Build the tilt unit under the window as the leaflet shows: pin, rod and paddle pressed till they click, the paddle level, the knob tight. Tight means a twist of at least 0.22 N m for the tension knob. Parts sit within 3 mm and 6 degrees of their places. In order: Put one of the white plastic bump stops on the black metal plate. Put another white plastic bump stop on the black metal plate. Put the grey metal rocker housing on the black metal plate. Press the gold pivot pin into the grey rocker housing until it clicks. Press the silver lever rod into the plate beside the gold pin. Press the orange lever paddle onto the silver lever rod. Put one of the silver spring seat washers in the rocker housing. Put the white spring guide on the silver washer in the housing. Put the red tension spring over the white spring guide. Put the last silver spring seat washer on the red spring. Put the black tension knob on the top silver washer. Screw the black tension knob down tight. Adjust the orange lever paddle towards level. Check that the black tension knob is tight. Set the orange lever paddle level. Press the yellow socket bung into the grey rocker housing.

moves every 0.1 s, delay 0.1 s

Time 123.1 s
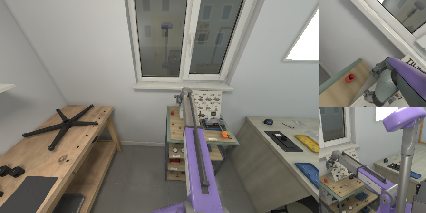C537 R547658474500600499487501599043t515519622i524576623m507576623r491532578l482532570e552610423

R479547509
R489541503501499500500
R496532501
R499520499
R500508499500500500500
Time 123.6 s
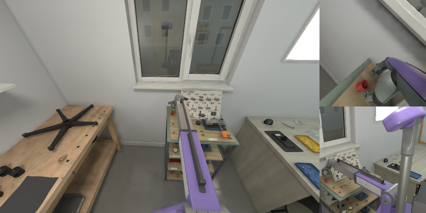C537 R537679479500600500486500599043t515519622i524576623m507576623r491532578l482532570e544628427

R501501499
R501499499
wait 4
R501498499
hold
hold
R501499499
hold
R501500499
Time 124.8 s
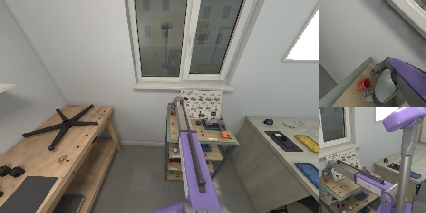C537 R537681479500600500486500599043t515519622i524576623m507576623r491532578l482532570e544630427

R500505500
R500511501
R500514501
R500512500501501500500
R500508500
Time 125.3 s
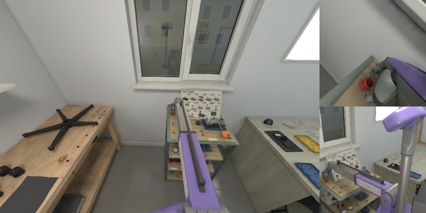C537 R537686480500600500486500599043t515519622i524576623m507576623r491532578l482532570e544633427

R500505499
R500503499
hold
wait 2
Rt500504500i500497500m500495500
Rt500505500i500495500m500494500
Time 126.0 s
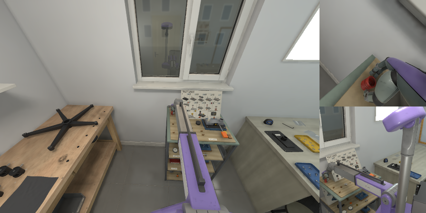C537 R537688480500600500487500599043t515519622i524576623m507576623r491532578l482532570e543636427

Rt500505500m500494500
Rt500504500i500495500m500494500
Rt500504500i500496500m500494500
Rt500504500i500495500m500494500
Rt500502500i500495500m500498499
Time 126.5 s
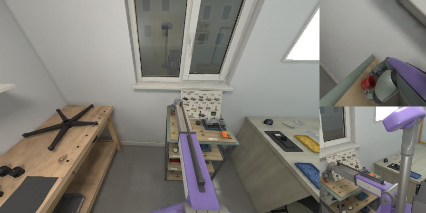C537 R537688480500600500487500599029t515524622i524570623m507568624r491532578l482532570e543636427

Rt500500499i500495500
Rt500503499i500499500m499496499
Rt501509497i499498499m499493498r500499498l501500499
Rt501516496i499496499m499492498r500499496l501500497
Rt502518495i499493498m500491497l502499496
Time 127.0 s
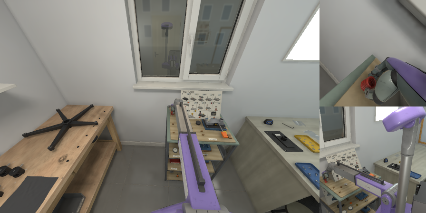C537 R537688480500600500487500599027t515525622i524566623m506566623r491532578l482532570e543636427

R501493499r500499496l502499496
R501483499t501515496r500499496l502500496
R503468498r500499496l501499496
R506454496r500499496l501499496
R512444494r500499496l501499496
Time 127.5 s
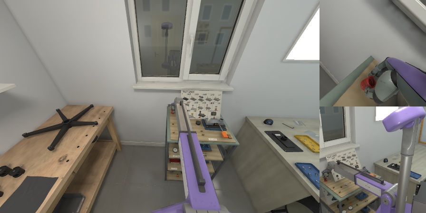C537 R537683479500600500487500599025t515526622i524566623m506566623r491530573l483531563e544631427

R519440490r500499496
R528443486r500499496
R536448481r500499496l500501499
R545456478
R550465475r500500496l500501499
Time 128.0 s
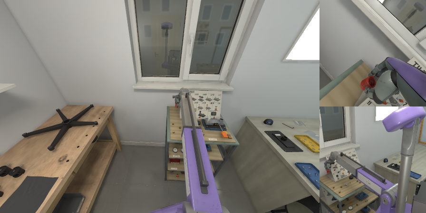C537 R547656475500600501487499599025t515526622i524566623m506566623r491528568l484530559e553609422

R554474473
R557481471
R559487470r500500497
R560492470
R561495470
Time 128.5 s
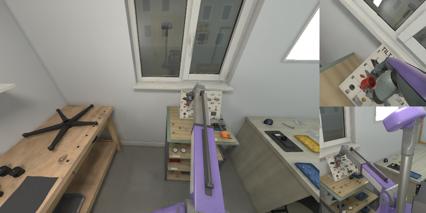C537 R573644462500600501487499599025t515526622i524566623m506566623r492528566l483531557e575599410

R560498470
R558501470
R559505470
R557510472
R554518473
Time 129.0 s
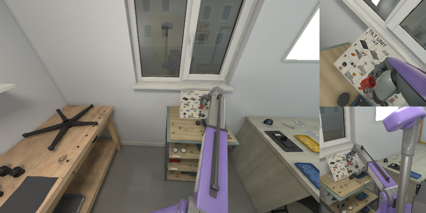C537 R602644448500600501487499599025t515526622i524566623m506566623r492528565l483531557e599599398

R544527478
R527535485
R513534493
R504529497
R501518499
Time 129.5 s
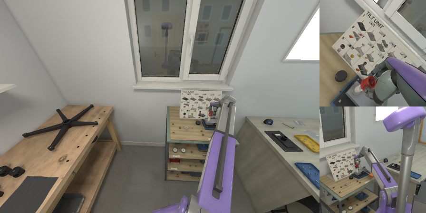C536 R619657442500600501488499599025t515526622i524566623m506566623r492528565l483531557e614610393

R499509499
hold
hold
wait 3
R499498499
hold
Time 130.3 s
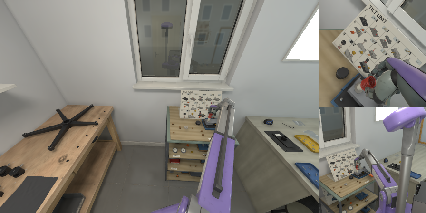C536 R619662442500600500488500599025t515526622i524566623m506566623r492528565l483531557e614614392

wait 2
R499499500500500499500
R499499501500500497500
hold
R499500500
R499501499
R499503499
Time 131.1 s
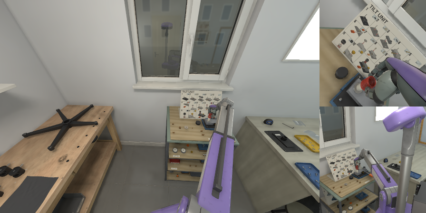C536 R619662442503600500488500599025t515526622i524566623m506566623r492528565l483531557e612614393

R500503499
R500504499
R500504499
R499504499
hold
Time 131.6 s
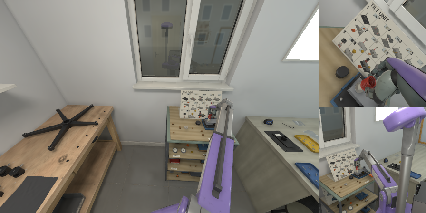C536 R619665442503600500488500599025t515526622i524566623m506566623r492528565l483531557e612616393

R500500500
hold
R500499499
hold
R499500499
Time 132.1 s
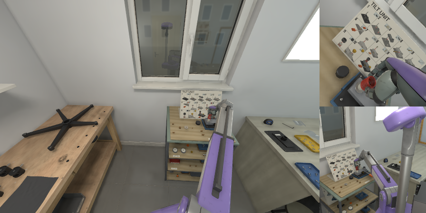C536 R619666442503600500488500599025t515526622i524566623m506566623r492528565l483531557e612616393

R500505499
R500510499
R500514499
R499514500
R499511500
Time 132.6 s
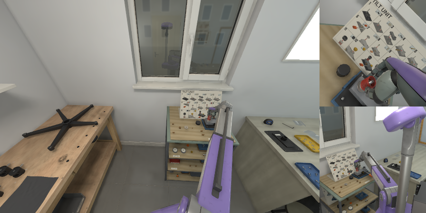C536 R619670442503600500488500599025t515526622i524566623m506566623r492528565l483531557e612619393

R499506499
hold
Rt500516495i498492498
hold
hold
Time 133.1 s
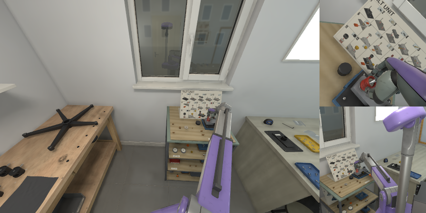C536 R619673442503600500488500599024t515526622i524566622m506566623r492528565l483531557e612623393

hold
R500499500t501508498i499496499m500496498r500500499l501500500
R500500500t501500500i501500500m500499500r500500499l499500500
Rt500499500i500501500m500501500r499500500l500500501
Rr499500500l500500501
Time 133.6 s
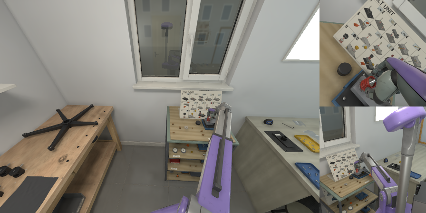C536 R619673442503600500488500599027t514525622i524566623m506566623r492528565l483531556e612623393

Rt500500499i500501500m500501500r501500500l501500500
Rt500499500i500501500m500501500r501500500
Rt500496500i500505500m500506500l500500501
Rt501492500i500509500m500510499r499500503l500500503
Rt501494500r499502506l500500509
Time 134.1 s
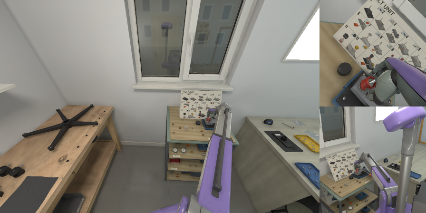C536 R619673442503600500488500599033t514522622i524570623m506570624r492528566l483531557e612623393

Rt501497500r499502507
Rr500502506l499501509
hold
Rr500501503l500501505
Rr500501503
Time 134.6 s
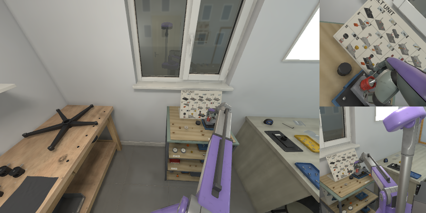C536 R619673442503600500488500599045t515518622i524577623m506578623r492531575l482531568e612623393

Rl500501502
Rl500501502
R500494499
R500485499
R494479498
R484480495
R468490492
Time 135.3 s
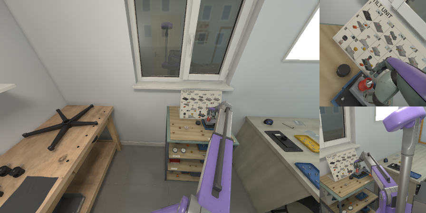C536 R619669442503600500488500599044t515518622i524577623m506578623r492532578l482532570e612619393

R452503488
R440514486500499501500
R436522485
R437525485
R437528485499500502500
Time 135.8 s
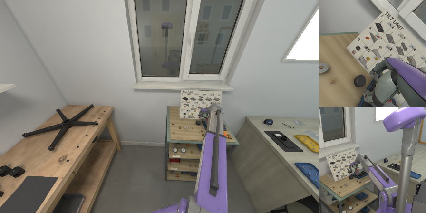C536 R596671437502600501487500599044t515518622i524577623m506578623r492532578l482532570e592621387

R439527486
R444526487
R455520489
R467516491
R480510495
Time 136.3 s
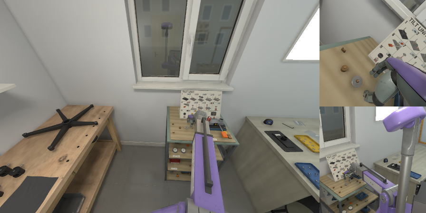C536 R569683431501600500487500599044t515518622i524577623m506578623r492532578l482532570e569632379

R492505498
hold
hold
hold
hold
R500499499
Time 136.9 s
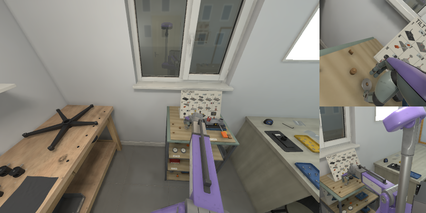C536 R564686429501600500487500599044t515518622i524577623m506578623r492532578l482532570e565634378

R500502499
R500506499500500501500
R501510500
R501510500501500501500
R500509500
R500506499
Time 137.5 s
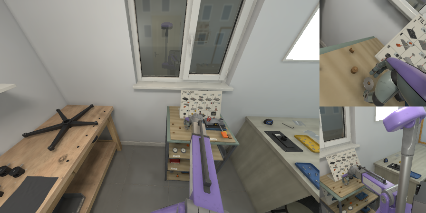C536 R564690430500600500487500599044t515518622i524577623m506578623r492532578l482532570e566637378

R500504499
hold
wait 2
Rt500501500i500499500m500499500
R500500500t500505500i500495500m500496500
hold
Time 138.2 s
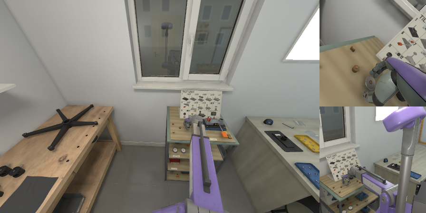C536 R564692430499600500487500599044t515518622i524577623m506578623r492532578l482532570e566639378

Rm500496500
Rt500504500i500497500m500496500
Rm500496500
Rt500504500i500497500m500496500
Rt500499500m500496500
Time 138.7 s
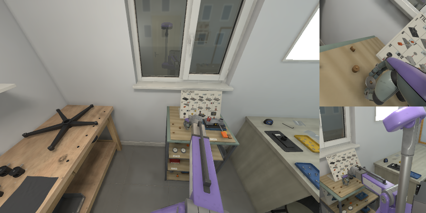C536 R564692430499600500487500599033t515523622i524571623m506571623r492532578l482532570e566639378

Ri500497500m500501500
Rt500504499i500501500m500499500
Rt501510498i499500500m500498499r500499497l501500498
Rt501513497i499498500m500495499r500499496l502499496
hold
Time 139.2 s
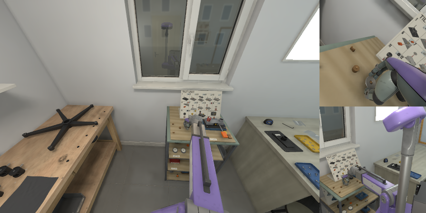C536 R564692430499600500487500599031t515524622i524570623m506570623r492532578l482532570e566639378

Ri500495499m500494498r500499496l502499496
Rr500499496l502499496
R500496499t500510498r500499496
R502491500r500499496l501499496
R509484501
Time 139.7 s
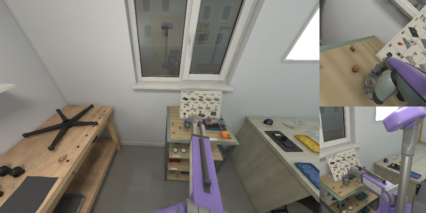C536 R564692430499600500487500599029t515525622i524569623m506569623r492530572l484530563e566639378

R519479503t500511497r500499496l500500497
R532473506r500499496
R543470509r500499496l500501498
R550468511t501512497m500494498r500499496
R553468511m500493498r500500496l500501499
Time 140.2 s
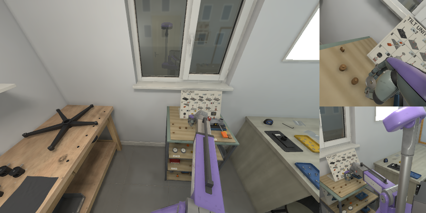C536 R575681432499600500487500599029t515525622i524569623m506570623r492529568l483530559e575630381

R554469511l500501499
R555469511
R555472511
R555474512
R550482511
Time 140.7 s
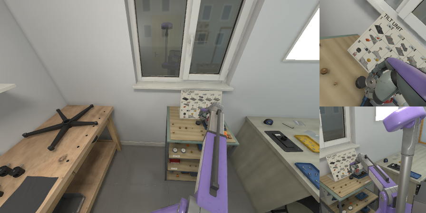C536 R601667438499600500487500599029t515526622i524569623m507570623r492529565l483531557e598618388

R542490509
R529501505
R518507503
R507508501
hold
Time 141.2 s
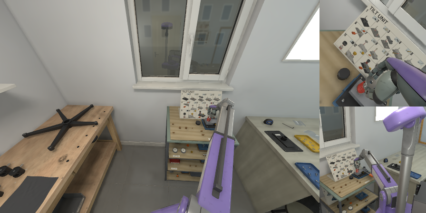C536 R619664442499600500487500599029t515526622i524569623m507570623r492529565l483531557e614615393

hold
hold
hold
R498498499500500499500
R498499498501500499500
hold
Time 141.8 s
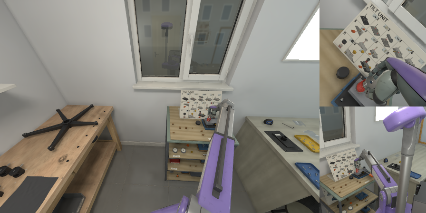C536 R619665442500600500487500599029t515526622i524569623m507570623r492529565l483531557e614616393

R499501498
R500502499
R500503500
R500504500
R499504499
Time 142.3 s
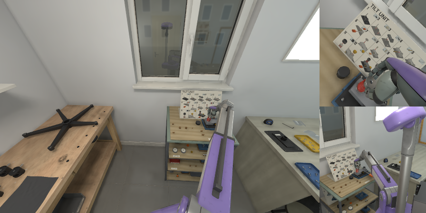C536 R619666442500600501487499599029t515526622i524569623m507570623r492529565l483531557e613617392

R499504499
R499504499
R500504500
R500505499
R500505499
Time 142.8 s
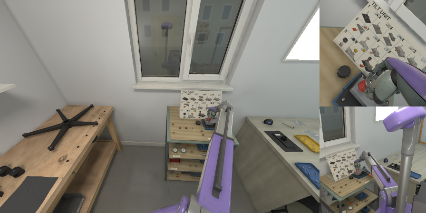C536 R619668442500600501487499599029t515526622i524569623m507570623r492529565l483531557e613619392

R499504499
hold
Rt502512497m499493498r500500498
R500500499
hold
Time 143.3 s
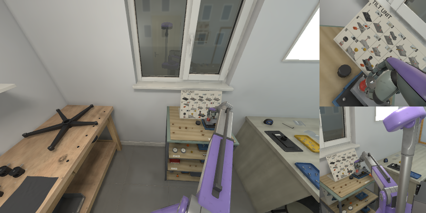C536 R619670442500600501487499599029t515526622i524569623m506570623r492529565l483531557e613621392

hold
hold
Rt501508498m500495499
Rt500503500i500499500m500498500r500500499
R500499499t500499500i500501500m500501500r500500501
Rr499500500
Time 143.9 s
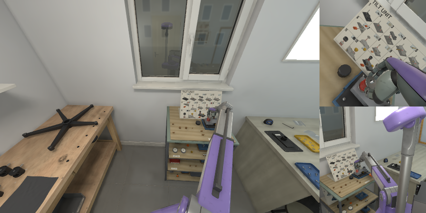C536 R619670442500600501487499599029t516525622i524570623m506570623r492529564l483531557e613621392

Rt500499500i500501500m500501500r500500499
R499499500i500501500m500501500r500500499
Rt500497500i500503500m500503500
Rt500492499i500507500m500507500r500500503l500500504
Rt499490500i500511501m500510500r500499505
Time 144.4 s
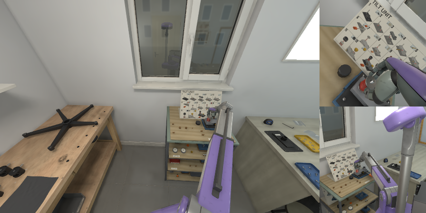C536 R619670442500600501487499599034t516523622i524572623m506572623r492528564l483531557e613621392

R500499499t499491500i500510500m500509500r499501508l500500509
Ri499506500l500499507
Rr499501504l500501507
Rr500501503l500501506
Rr500501503l500502504
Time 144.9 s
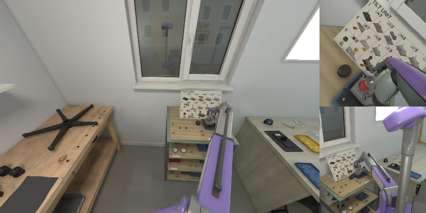C536 R619670442500600501487499599055t515513622i524583623m506583623r492529573l482531566e613621392

hold
Rr500501502l500501502
R500498499
R500493499
R498488499
R493485500
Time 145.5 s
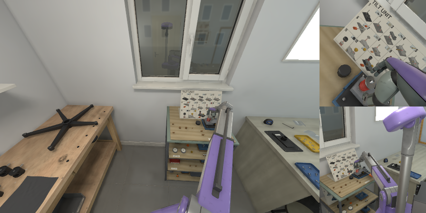C536 R619669442500600501487499599056t515512622i523584623m506583623r492531578l482532570e613620392

R486488502
R474504504
R464522505499500500500
R459536505
R461539505
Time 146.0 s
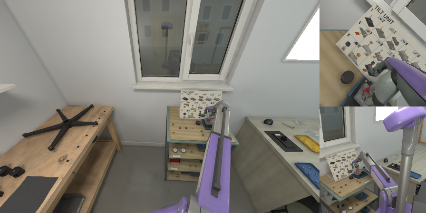C536 R610669443500600501487499599056t515512622i523584623m506583623r492531578l482532570e606620393

R469533504
R479524503
R489512501
hold
hold
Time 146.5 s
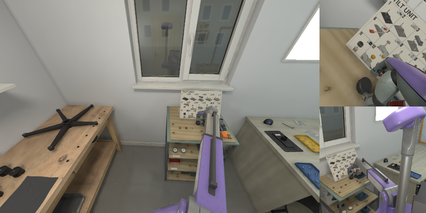C536 R597684445500600500487500599056t515512622i523584623m506583623r492531578l482532570e594632395

hold
R501506499
R501513499
R501516500
R500514499
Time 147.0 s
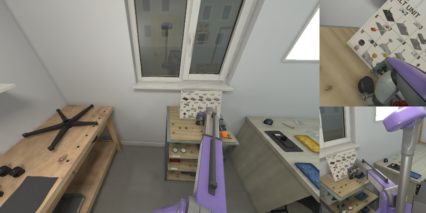C536 R597687445500600500487500599056t515512622i523584623m506583623r492531578l482532570e594634395

R500509499500499500500
R500507499
hold
hold
hold
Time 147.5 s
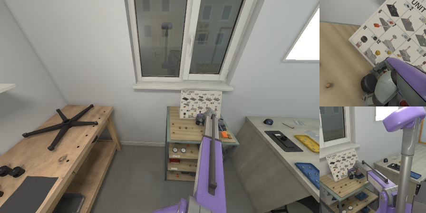C536 R597691445500600500486500599056t515512622i523584623m506583623r492531578l482532570e595638395

Rt500502500i500499500m501498500
Rt500505500i500496500m501495500
hold
Ri500496500m500495500
Ri500496500m500495500
Rt500501500i500496500m500495500
Rt500501500i500496500m500495500
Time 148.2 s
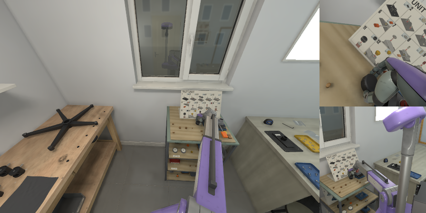C536 R597691445500600500486500599045t515517622i523578623m507575623r492531578l482532570e595638395

Rt500502500i500495500m500499500
Rt500499500i500494500
Ri500494500
Rt500505499i500498500m500497499
Rt501514497i500496499m499493498r500499497l501500498
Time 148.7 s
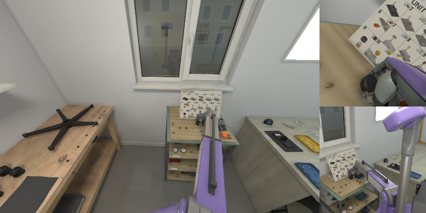C536 R597691445500600500486500599043t515516622i524572623m507574623r492531578l482532570e595638395

Rt502519496i499494499m499491498r500499496l502499496
Ri499493499r500499496
R500498499i499491499m500491498r500499496l502499496
R500489499t501517496r500499496l501499496
R501478499i499490498r500499496l501499496
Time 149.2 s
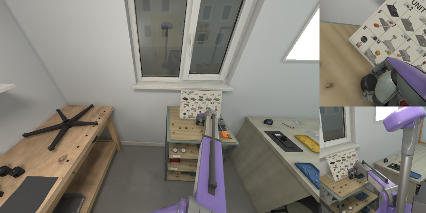C536 R597691445500600500486500599039t515519622i524573623m506572623r492530574l483531565e595638395

R504462499t501518496m500491497r500499496l501499496
R508450498r500499496l501500496
R515444497r500499496
R522445496t502519495r500499496
R531452495r500500496l500500498
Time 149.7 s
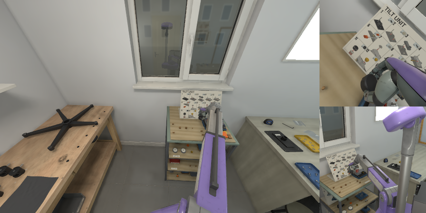C536 R601671444500600500487500599039t515518622i524572623m506572623r492528568l484530559e597623395

R537461494
R538475494
R533488495r499500497l500501500
R521503496
R512511497
